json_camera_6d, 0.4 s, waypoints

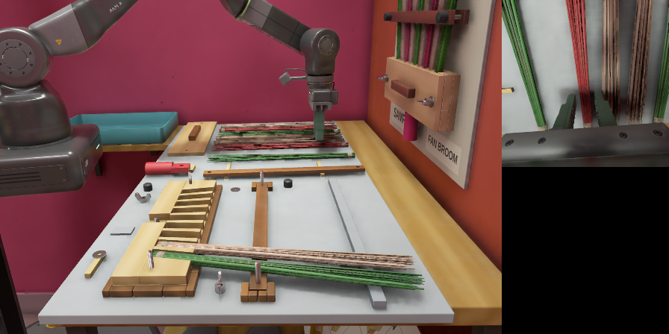R 177 -87 1087, 4 94 34, 4 -34 94, 28. Base. Camera 349, -4 -94 -34
{"arm": {"position": [0.177, -0.087, 1.087], "rotation": [-0.998, 0.023, 0.053, 0.042, -0.341, 0.939], "gripper": 0.028}, "base": [0.000, 0.000, 0.000]}

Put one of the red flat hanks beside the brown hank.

{"arm": {"position": [0.178, -0.071, 1.092], "rotation": [-0.999, 0.025, 0.044, 0.033, -0.340, 0.940], "gripper": 0.028}, "base": [0.000, 0.000, 0.000]}
